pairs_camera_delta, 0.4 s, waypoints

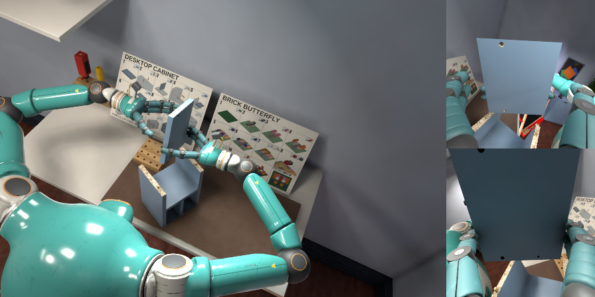R -143 -28 1102, -90 -41 15, 34 -47 82, 126, tips 0 -78 144, 12 75 145, -12 75 145. L -174 -82 1077, 90 40 -14, -34 47 -81, 126, tips 0 89 137, 12 -88 138, -12 -88 138. Base. Camera 1284, 13 -58 -80

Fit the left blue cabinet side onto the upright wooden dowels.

R: position x=+0 y=+0 z=+0 grip=-5 thumb thumb_x=+0 thumb_y=+46 thumb_z=+8 index index_x=+0 index_y=-34 index_z=+7 middle middle_x=+0 middle_y=-34 middle_z=+7 | L: position x=+29 y=+10 z=+2 rotation rx=-0.4 ry=+1.2 rz=-0.2 thumb thumb_x=+0 thumb_y=-3 thumb_z=+2 index index_x=+0 index_y=+1 index_z=+1 middle middle_x=+0 middle_y=+1 middle_z=+1 | base forward=+0 left=+0 turn_left=+0.0
